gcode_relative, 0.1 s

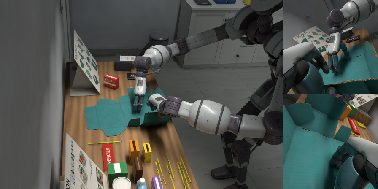R 775 -56 22, 2 0 -100, 42 91 1, 86, tips 19 3 153, 28 110 154, 6 108 154. L 750 153 126, 1 -36 -93, -35 87 -34, 23, tips 25 -28 133, 25 -88 135, 8 -55 92. Base. Camera 1208 1431 1147, -23 -79 -56, -97 24 7

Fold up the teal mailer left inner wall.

T1 G91 G1 X0.0 Y0.0 Z0.0 A0.0 B0.0 C0.0 S83.1
T2 G91 G1 X0.1 Y-15.6 Z1.2 A1.0 B0.1 C0.0 S22.4
